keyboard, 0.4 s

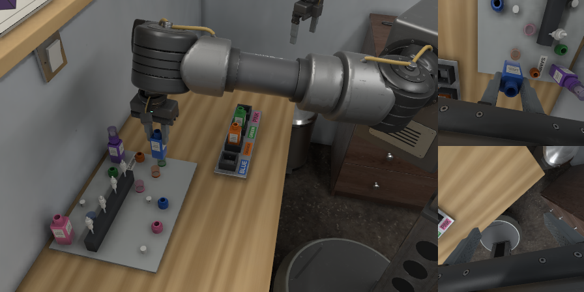R 308 611 1231, 0 100 0, 68 0 73, 110. L -146 681 758, 0 100 0, -96 0 29, 33. Base. Camera 815, 2 68 73, 100 -3 0

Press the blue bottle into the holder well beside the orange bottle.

L> d106 f4 w13 q2 x10
